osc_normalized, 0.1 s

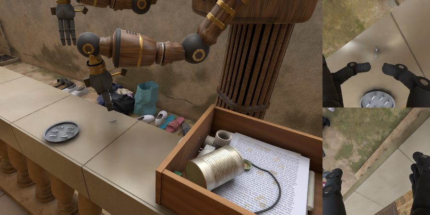R 699 -236 238, 0 0 -100, 0 100 0, 126, tips 0 -75 145, 23 74 147, 0 74 147, -23 74 147. L 552 143 73, -15 -4 -99, -12 99 -2, 18, tips 0 19 129, 23 -99 132, 0 -17 130, -23 -102 130. Camera 527 836 483, -21 -82 -53, -97 23 2

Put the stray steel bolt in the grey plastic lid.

[0.000, 0.001, -0.036, 0.000, 0.000, 0.000, -1.00, 0.000, 0.000, 0.000, 0.000, 0.000, 0.000, 0.000, 0.000, 0.000, 0.000, 0.000, 0.000, 0.001, -0.001, -0.039, 0.000, 0.000, 0.000, 0.71, 0.000, 0.000, 0.000, 0.000, 0.000, 0.000, 0.000, 0.000, 0.000, 0.000, 0.000, 0.000]
